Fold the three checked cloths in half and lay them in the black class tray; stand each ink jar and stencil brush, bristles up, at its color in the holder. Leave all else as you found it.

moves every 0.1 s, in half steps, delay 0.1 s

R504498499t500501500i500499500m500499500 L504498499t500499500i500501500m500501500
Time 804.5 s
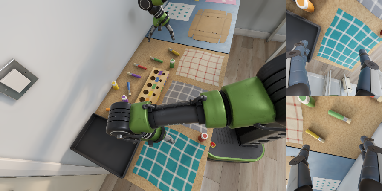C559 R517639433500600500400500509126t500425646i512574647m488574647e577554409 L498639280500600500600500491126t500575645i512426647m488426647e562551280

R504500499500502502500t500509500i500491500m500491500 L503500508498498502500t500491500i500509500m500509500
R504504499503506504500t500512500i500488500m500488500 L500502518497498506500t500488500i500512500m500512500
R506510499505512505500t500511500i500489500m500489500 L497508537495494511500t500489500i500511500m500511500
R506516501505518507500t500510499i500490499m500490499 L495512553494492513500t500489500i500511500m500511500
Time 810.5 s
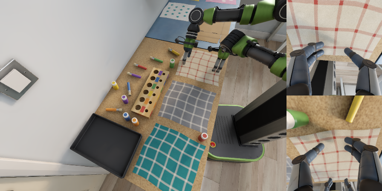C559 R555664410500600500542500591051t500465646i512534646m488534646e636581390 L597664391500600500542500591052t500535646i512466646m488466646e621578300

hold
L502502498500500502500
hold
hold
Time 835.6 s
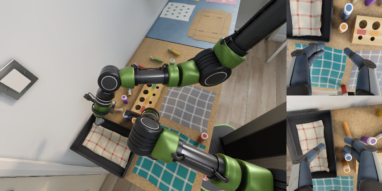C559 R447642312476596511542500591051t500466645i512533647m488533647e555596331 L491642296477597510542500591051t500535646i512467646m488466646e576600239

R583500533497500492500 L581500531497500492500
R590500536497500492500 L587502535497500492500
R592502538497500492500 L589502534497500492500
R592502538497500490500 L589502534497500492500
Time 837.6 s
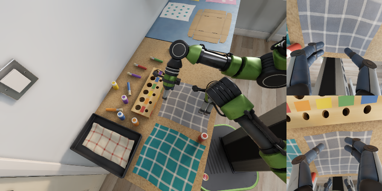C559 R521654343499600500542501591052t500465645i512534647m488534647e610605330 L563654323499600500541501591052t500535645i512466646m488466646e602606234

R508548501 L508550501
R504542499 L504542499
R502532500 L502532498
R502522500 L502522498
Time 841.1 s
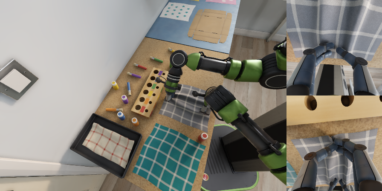C559 R523667343500600500542500591000t500499639i512508644m488509644e611605330 L565666324499600500541500591007t500513645i512491647m488487646e602606234

Rt500513493 Lt500496500i500505500m500504500
Rm500487495 Lt500495500i500506500m500505500
L502502500t500495500i500502499m500505500
R502500500i500485493m500487494 Lt500495500m500505500
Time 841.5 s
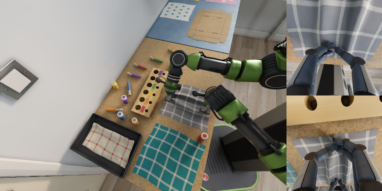C559 R523667343500600500542500591000t500500640i512509644m488509644e611605330 L565666324499600500541500591000t500509645i512493648m488491647e602606234

Rt500513493m500487494 Lt500495500m500505500
Lt500495500m500505500
Lt500495500m500506500
Lt500492496i500507498m500508497
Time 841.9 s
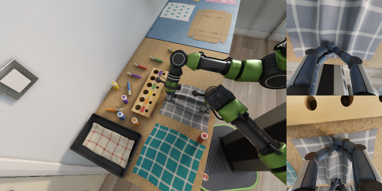C559 R523667343500600500542500591000t500500640i512508644m488509644e611605329 L565666324499600500541500591000t500504646i512494647m488495648e602606234

Rt500509495i500489495m500490495 L502504498t500496496i500504498m500504497
R500500500t500491502i500504500m500505500 L502508498t500512499i500490500m500489499
Rt500472505i500522502m500522502 L504508497500502498500t500525501i500477501m500476500
Rt500465506i500523503m500522503 Lt500529502i500471501m500470501
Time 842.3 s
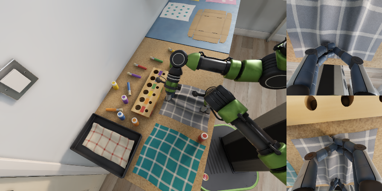C559 R523667343500600500542500591003t500493641i512511644m488513644e611605329 L565666324500600500542500591003t500510644i512490646m488490646e602606234

Rt500468504i500530502m500525502 Lt500532500i500469500m500468500
Rt500477501i500526500m500522501 L502506498500500500500t500529499i500472499m500472499
Rt500483500i500523499m500519500 L502506498t500525498i500477498m500477498
R502504500t500487500i500518499m500516500 Lt500515499i500482499m500482499
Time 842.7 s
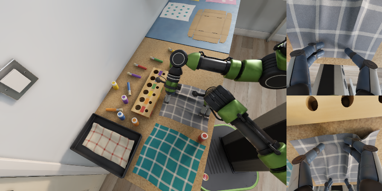C559 R523666343500600500542500591057t500461645i512537645m488535646e611605330 L565667324500600500542500591060t500539644i512463645m488463645e602606234

Ri500514500m500513500
Rt500501500i500505501m500503500 Lt500497501i500502502m500502502
Rt500514499i500489501m500490500 Lt500485499i500515501m500513501
Rt500526496i500479499m500480498 Lt500474496i500524499m500523499
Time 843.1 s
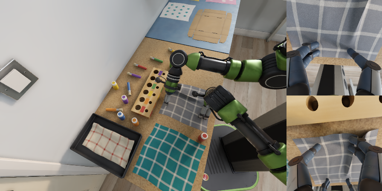C559 R523666343500600500542500591070t500457645i512545645m488542646e611605330 L565667324500600500542500591069t500541644i512454645m488456645e602606234

Rt500530493i500474497m500475496 Lt500472494i500528497m500527497
Ri500477496m500478496 Lt500481496
Rt500487503i500503501m500508502 Lt500493499i500513498m500513498
Rt500476506i500515503m500516503 Lt500500503i500505501m500505501
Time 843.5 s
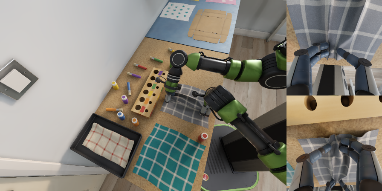C559 R523667344500600500542500591018t500486639i512522643m488519643e611605330 L565667324500600500542500591016t500513640i512480643m488480643e602606234

Rt500473506i500516503m500517503 Lt500504504i500502502m500501502
Rt500485502i500514502m500514502 Lt500504503i500500502
Rt500489501i500511501m500509501 Lt500503502m500499502
Ri500509501m500507501
